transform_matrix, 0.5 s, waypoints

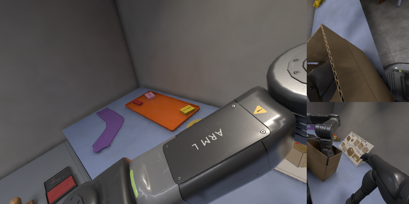R 385 -402 1038, 0 42 -91, 61 72 33, 96, tips 14 -27 114, 21 121 114, 4 121 116, -13 122 112, -28 116 93. L 299 -187 860, -19 28 -94, -55 77 34, 30, tips 15 -25 124, 23 -70 125, 7 -70 125, -10 -43 56, -22 -41 51. Base. Head 64 24. Camera 154 79 1239, 29 82 -49, 88 -43 -21
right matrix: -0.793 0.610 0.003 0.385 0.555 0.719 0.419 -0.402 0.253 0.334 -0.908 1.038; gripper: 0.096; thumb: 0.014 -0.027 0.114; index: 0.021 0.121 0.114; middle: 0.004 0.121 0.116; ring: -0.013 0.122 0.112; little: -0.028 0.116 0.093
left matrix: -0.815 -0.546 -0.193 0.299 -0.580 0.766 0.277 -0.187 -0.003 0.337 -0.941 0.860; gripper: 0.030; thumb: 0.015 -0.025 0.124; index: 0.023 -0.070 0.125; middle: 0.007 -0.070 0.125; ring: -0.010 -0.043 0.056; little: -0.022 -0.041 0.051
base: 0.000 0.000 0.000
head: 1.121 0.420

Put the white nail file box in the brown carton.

right matrix: -0.793 0.610 0.003 0.385 0.555 0.720 0.418 -0.402 0.252 0.333 -0.909 1.038; thumb: 0.015 -0.027 0.114; ring: -0.013 0.121 0.112; little: -0.029 0.117 0.091
left matrix: -0.815 -0.546 -0.192 0.300 -0.579 0.767 0.277 -0.187 -0.004 0.337 -0.942 0.849; gripper: 0.015; thumb: 0.017 -0.048 0.116; index: 0.022 -0.058 0.122; middle: 0.006 -0.059 0.121; ring: -0.010 -0.042 0.056; little: -0.021 -0.041 0.051
